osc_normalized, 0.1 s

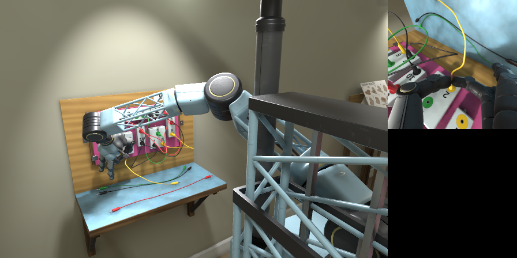R -284 856 897, 41 59 -69, -81 -11 -57, 0, tips 0 -13 155, 30 98 176, 0 9 158, -30 108 171. Base. Camera -457 -247 1342, 41 87 -29, 90 -43 -1

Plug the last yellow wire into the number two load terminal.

[0.002, -0.003, 0.015, 0.000, 0.000, 0.000, 1.00, 0.000, 0.000, 0.000, 0.000, 0.000, 0.000, 0.000, 0.000, 0.000, 0.000, 0.000, 0.000, 0.000, 0.000, 0.000]
